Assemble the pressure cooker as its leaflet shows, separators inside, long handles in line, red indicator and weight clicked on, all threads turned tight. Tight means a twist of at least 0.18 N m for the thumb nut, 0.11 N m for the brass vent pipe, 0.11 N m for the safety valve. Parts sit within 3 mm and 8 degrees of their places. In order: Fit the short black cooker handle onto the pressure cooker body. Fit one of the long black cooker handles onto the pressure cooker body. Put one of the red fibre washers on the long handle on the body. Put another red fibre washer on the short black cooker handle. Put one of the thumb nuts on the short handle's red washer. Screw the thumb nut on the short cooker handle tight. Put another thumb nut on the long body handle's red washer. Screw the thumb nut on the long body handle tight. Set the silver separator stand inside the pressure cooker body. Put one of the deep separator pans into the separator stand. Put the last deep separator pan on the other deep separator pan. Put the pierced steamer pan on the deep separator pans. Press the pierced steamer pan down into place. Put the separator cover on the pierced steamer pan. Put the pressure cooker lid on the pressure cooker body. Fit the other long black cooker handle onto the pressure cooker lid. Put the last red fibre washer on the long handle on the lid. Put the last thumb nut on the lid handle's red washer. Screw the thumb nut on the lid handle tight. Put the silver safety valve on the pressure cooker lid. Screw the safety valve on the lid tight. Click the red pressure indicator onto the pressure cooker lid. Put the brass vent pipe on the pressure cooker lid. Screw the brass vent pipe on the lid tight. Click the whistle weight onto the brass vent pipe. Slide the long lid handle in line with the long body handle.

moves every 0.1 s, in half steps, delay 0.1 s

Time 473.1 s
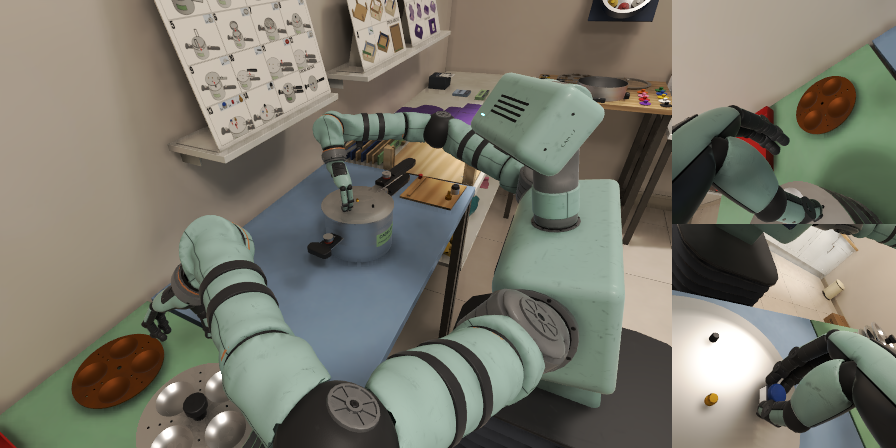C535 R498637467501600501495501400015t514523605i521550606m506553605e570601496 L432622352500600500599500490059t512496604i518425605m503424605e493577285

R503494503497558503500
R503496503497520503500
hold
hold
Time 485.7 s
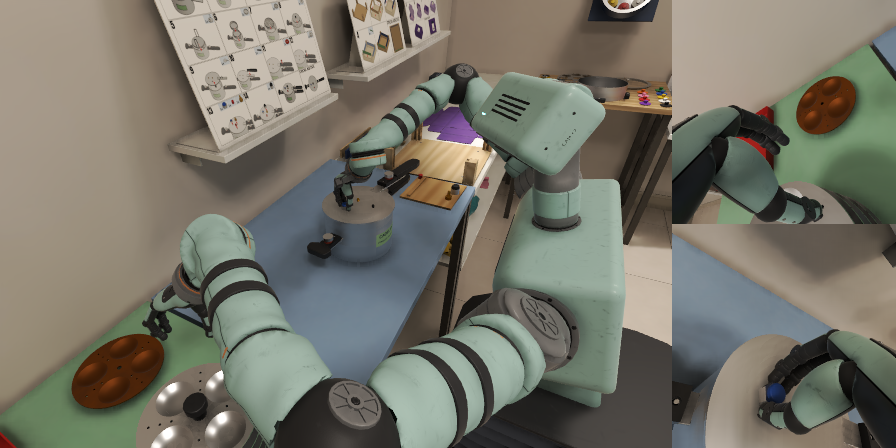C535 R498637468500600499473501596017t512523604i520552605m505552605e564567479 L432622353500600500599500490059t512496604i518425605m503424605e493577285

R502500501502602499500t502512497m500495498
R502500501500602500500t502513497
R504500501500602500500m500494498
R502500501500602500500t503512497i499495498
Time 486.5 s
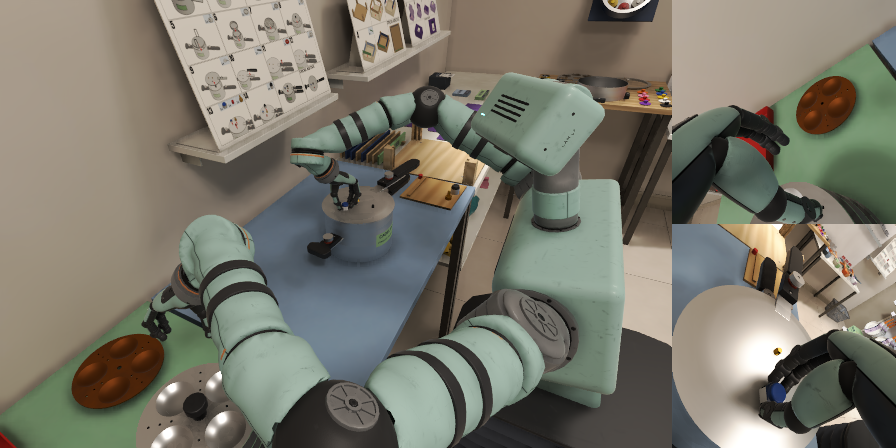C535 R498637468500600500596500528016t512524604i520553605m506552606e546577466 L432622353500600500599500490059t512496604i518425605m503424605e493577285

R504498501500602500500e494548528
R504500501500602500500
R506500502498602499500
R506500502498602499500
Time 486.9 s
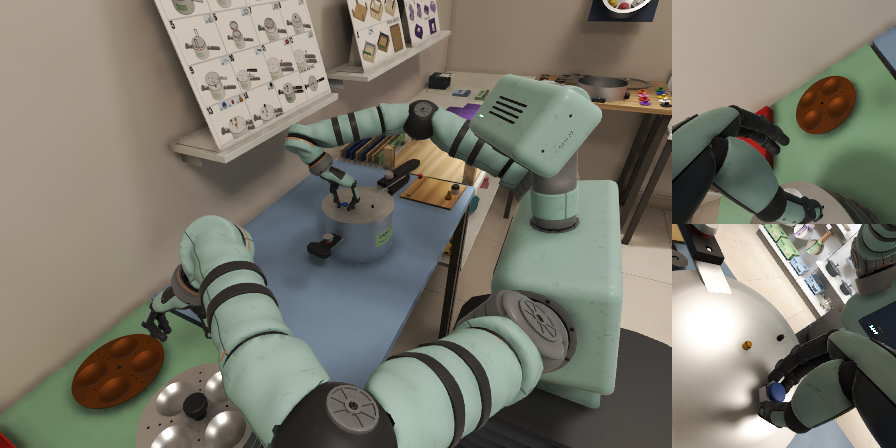C535 R498637467500600501588501452016t513524604i521553605m506552606e549587475 L432622353500600500599500490059t512496604i518425605m503424605e493578285

R506500502498600499500
R506500502500602500500
R506500502500602500500e573550568
R506498500498602501500t504512497
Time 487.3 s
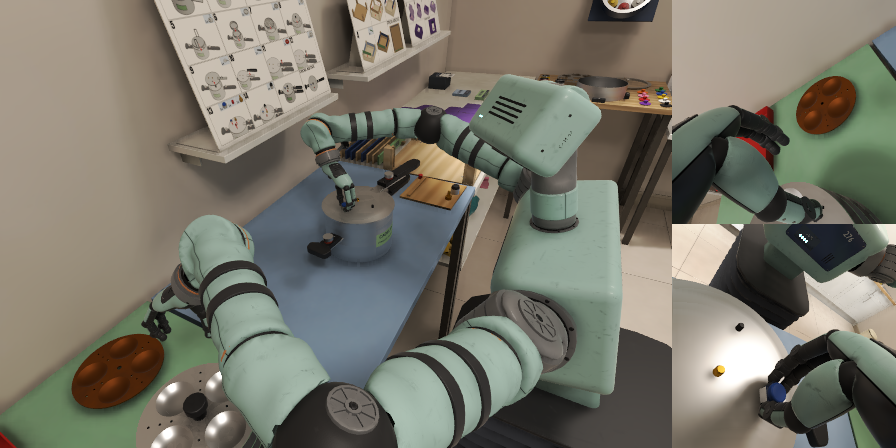C535 R498637467501600501529501404016t512524604i520553605m506552606e562596491 L432622352500600500599500490059t512496604i518425605m503424605e493578284

R506498502498604501500
R504496501498596501500
R504494499497558503500
R504496499499520504500
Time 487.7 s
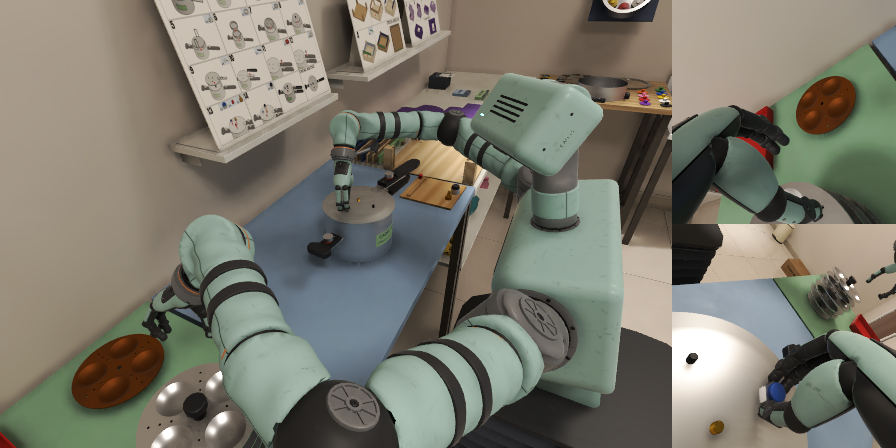C535 R498637467501600500460500409016t513524604i521553605m506552606e577601499 L432622353500600500599500490059t512496604i518425605m503424605e493578285

R502496501499504502500
hold
Rt501509498i499495499m499495498
Rt500503499i500498499m500498499
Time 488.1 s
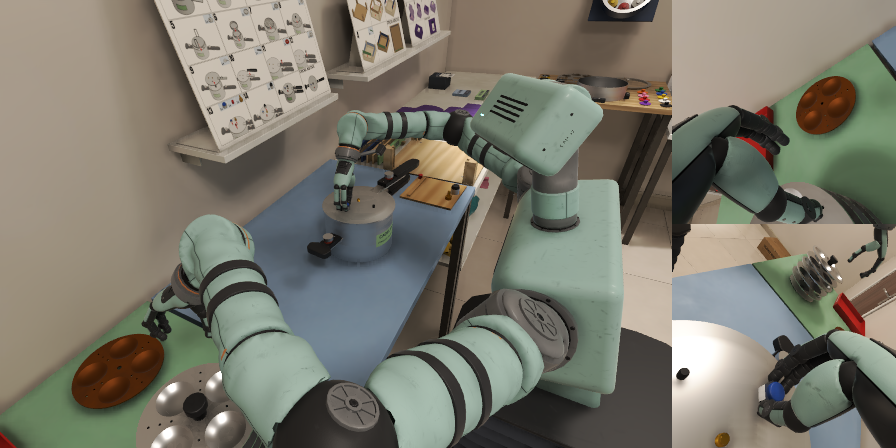C535 R498637467500600500456499410017t514524604i521554605m505552606e578601500 L432622353500600500599500490059t512496604i518425605m503424605e493578285

Rt500499500i500501500m500501500
Rt500499500i500501500m500501500
Rt500498500i500502500m500502500
Rt500498500i500502500m500502500
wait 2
R502496501500494500500i500502500m500504499
R502492501500458500500t500495500i499506500m500507499
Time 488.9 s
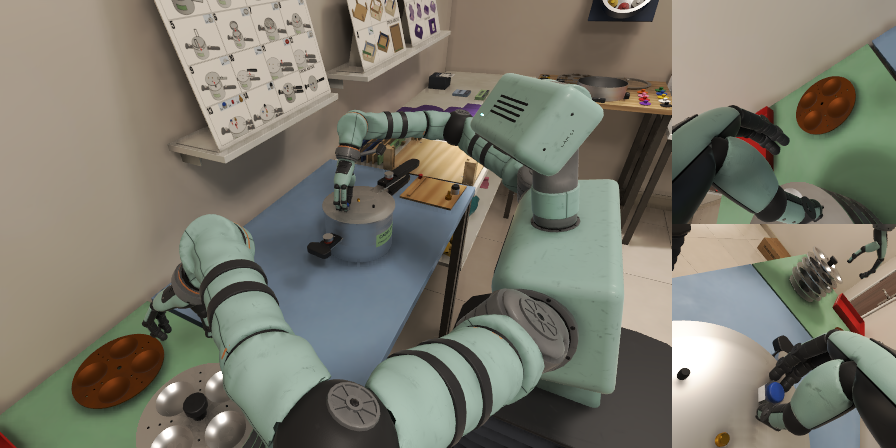C535 R498637467500600500456499410023t513521604i521557605m506556606e577601500 L432622353500600500599500490059t512496604i518425605m503424605e493578285

R502486501502418501500
R502482499502402501500
R503480497500400500500
R503486497500398500500
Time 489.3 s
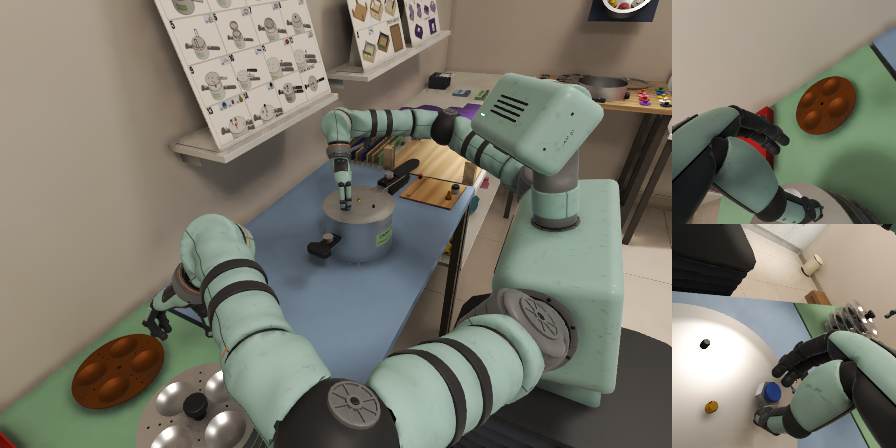C535 R498635468499600500515500401033t513516604i520562605m506562605e562595490 L432622353500600500599500490059t512496604i518425605m503424605e493578285

R503492497502398501500
R503494497502400501500
R502496499502400501500
R504498499502400501500
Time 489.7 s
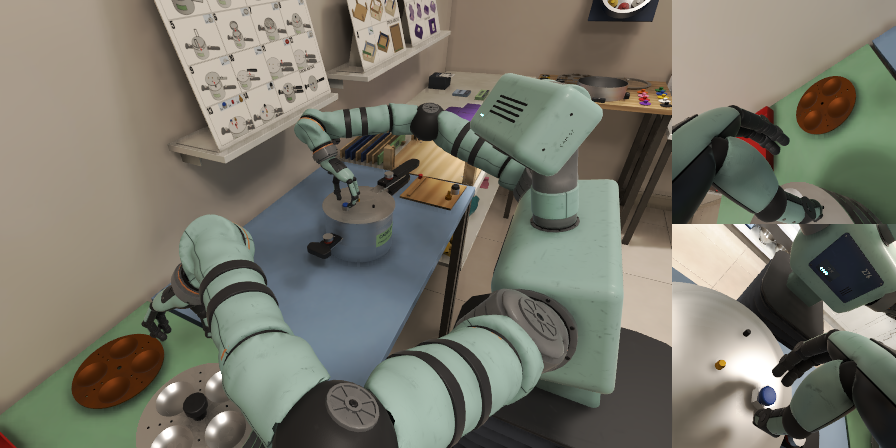C535 R498633468499600499580500440034t513516604i520562605m506563605e549585474 L432622353500600500599500490059t512496604i518425605m503424605e493578285

R504498499502398501500
R506496502502398501500
R506496502502398501500
R504498501502398501500
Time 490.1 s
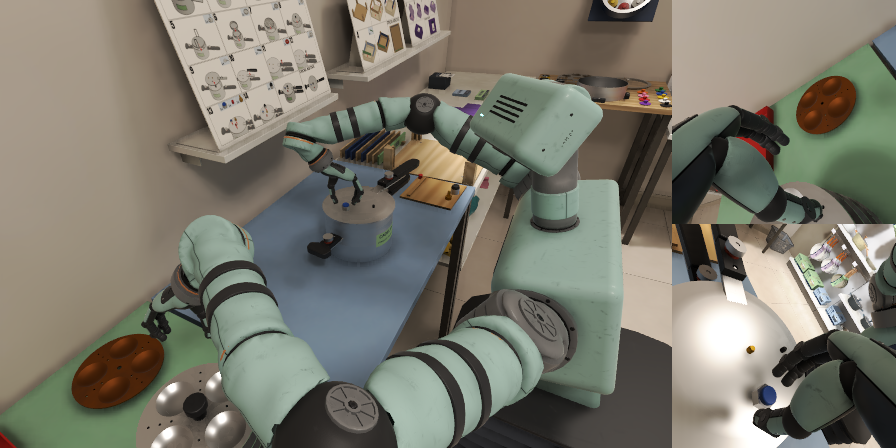C535 R498633468500600499599501513034t513516604i520562605m506563605e547575465 L432622352500600500599500490059t512496604i518425605m503424605e493578285

R504498501502400501500
R504498501502400501500
R504496501502400501500
R504496501499402502500e540482536
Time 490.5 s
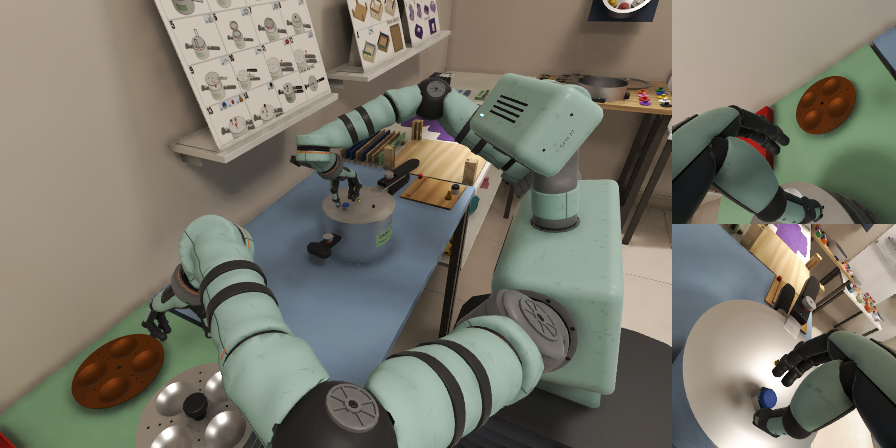C535 R498633468500600500561500579034t513516604i520562605m506563605e554568468 L432622353500600500599500490059t512496604i518425605m503424605e493578285

R502498501499402502500
R502504501500400500500
R504512501500402500500
R502514501498402501500
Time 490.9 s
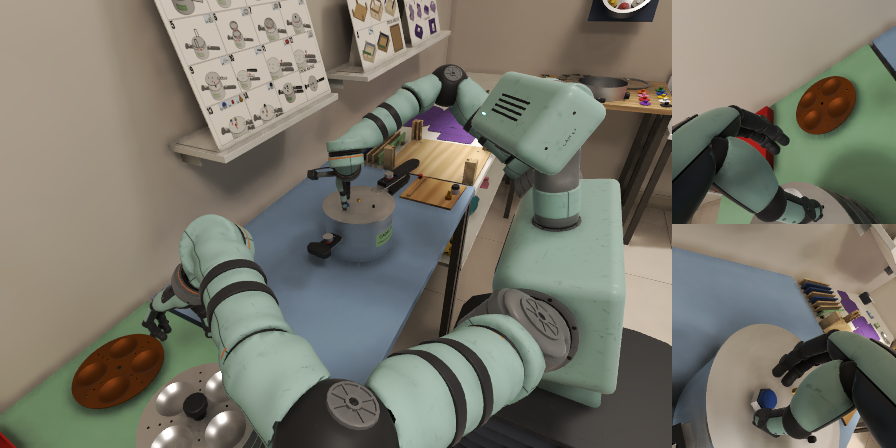C535 R498634467500600501488499599034t513516604i520563605m506563605e565566478 L432622353500600500599500490059t512496604i518425605m503424605e493577285

R502514501498408501500t500503500i500497500m500497500
R504506501499444502500t499506500i500495500m500495500
Ri500495500
R502498501498498499500t500505500i500495500m500495500
